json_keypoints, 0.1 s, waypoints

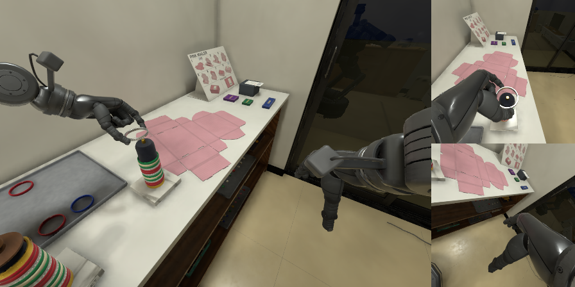R 392 -195 977, 0 0 -100, 100 0 0, 96, tips 15 -12 123, 21 106 124, 4 106 125, -13 107 122, -28 104 102. L 559 209 1018, -15 -60 -78, -97 23 0, 36, tips 16 -11 124, 15 -82 126, 6 -44 67, -10 -41 59, -22 -41 54. Base. Camera 177 -1 1267, 80 0 -60, 0 -100 0
{"right": {"points": [392.4, -194.6, 1097.0, 334.0, -194.6, 977.2, 450.0, -194.7, 976.8], "thumb": [14.9, -12.0, 123.1], "index": [21.1, 105.6, 124.2], "middle": [3.9, 106.3, 125.3], "ring": [-12.5, 106.7, 121.6], "little": [-28.1, 104.4, 102.2]}, "left": {"points": [576.5, 281.8, 1112.3, 531.3, 216.0, 1018.4, 586.0, 202.8, 1018.1], "thumb": [16.3, -11.4, 124.1], "index": [15.3, -81.5, 125.6], "middle": [6.4, -43.7, 66.9], "ring": [-10.4, -41.3, 59.4], "little": [-21.6, -41.0, 53.5]}, "base": [0.0, 0.0, 0.000]}

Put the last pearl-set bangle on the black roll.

{"right": {"points": [391.6, -193.7, 1097.5, 333.4, -193.7, 977.6, 449.4, -193.8, 977.4]}, "left": {"points": [581.5, 273.4, 1111.7, 543.3, 205.5, 1018.1, 584.2, 195.5, 1018.1], "thumb": [15.3, -17.4, 124.1], "index": [15.8, -75.6, 125.4], "middle": [6.4, -43.7, 66.8], "ring": [-9.8, -40.0, 60.8], "little": [-20.7, -40.1, 54.0]}, "base": [0.3, -0.2, -0.001]}
